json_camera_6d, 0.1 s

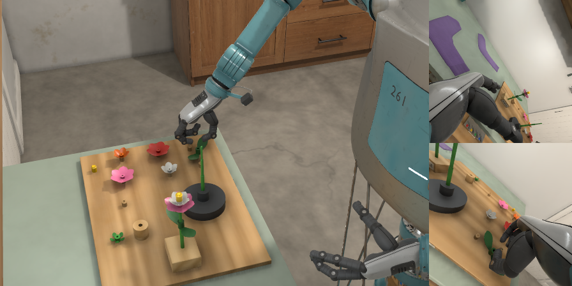R -42 0 1430, 3 82 57, -96 18 -21, 10, tips 17 29 106, 18 65 108, 7 44 74. L 215 155 1007, -68 -46 57, 67 -70 24, 96, tips 15 12 123, 21 -106 124, 4 -106 125. Camera 924, -1 -79 -62
{"right": {"position": [-0.042, 0.000, 1.430], "rotation": [0.278, 0.543, -0.792, -0.960, 0.181, -0.214], "gripper": 0.010, "thumb": [0.017, 0.029, 0.106], "index": [0.018, 0.065, 0.108], "middle": [0.007, 0.044, 0.074]}, "left": {"position": [0.215, 0.155, 1.007], "rotation": [-0.291, -0.543, -0.787, 0.670, -0.703, 0.238], "gripper": 0.096, "thumb": [0.015, 0.012, 0.123], "index": [0.021, -0.106, 0.124], "middle": [0.004, -0.106, 0.125]}}

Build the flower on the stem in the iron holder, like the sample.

{"right": {"position": [-0.042, 0.000, 1.430], "rotation": [0.278, 0.544, -0.792, -0.960, 0.180, -0.213], "gripper": 0.010, "thumb": [0.017, 0.029, 0.106], "index": [0.017, 0.065, 0.108], "middle": [0.007, 0.044, 0.074]}, "left": {"position": [0.215, 0.155, 1.007], "rotation": [-0.291, -0.544, -0.787, 0.670, -0.703, 0.238], "gripper": 0.096, "thumb": [0.015, 0.012, 0.123], "index": [0.021, -0.106, 0.124], "middle": [0.004, -0.106, 0.125]}}
